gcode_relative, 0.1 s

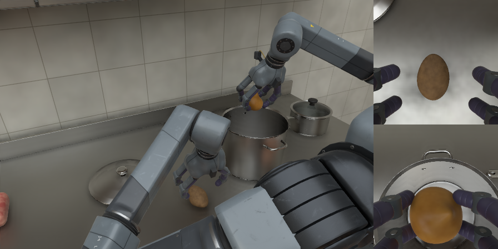R 639 -108 258, 42 3 -91, -3 -100 -4, 46, tips 23 -35 176, 22 30 175, -22 36 175, -22 -30 175. L 502 169 97, 37 -5 -93, 1 -100 6, 89, tips 22 55 176, 22 -54 176, -22 -54 176, -22 54 176. Camera -105 462 699, 80 -33 -50, -40 -92 -2

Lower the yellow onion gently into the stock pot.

T1 G91 G1 X0.0 Y0.0 Z0.0 A0.0 B0.0 C0.0 S31.2
T2 G91 G1 X0.0 Y0.0 Z0.0 A0.0 B0.0 C0.0 S87.6
T2 M100 (thumb) 0.0 -0.7 -1.1
T2 M100 (index) 0.0 2.3 0.0
T2 M100 (middle) 0.0 2.3 0.0
T2 M100 (ring) 0.0 -2.3 0.0
